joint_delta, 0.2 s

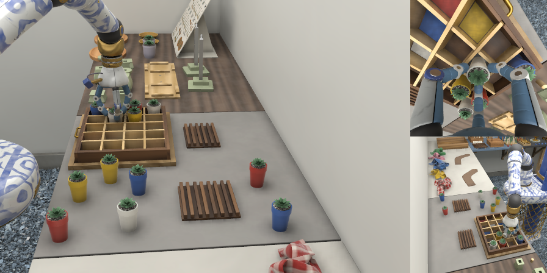R joints -38 53 28 79 -27 55 -30, 375 455 66, 0 0 -100, -21 98 0, 41, tips 0 -29 146, 24 14 146, -25 14 147. Torso joints 541. Base. Camera 477 -896 639, 12 89 -44, 99 -12 2

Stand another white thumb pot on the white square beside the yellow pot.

R500499500500501502500504t500499500i502501500m499501500
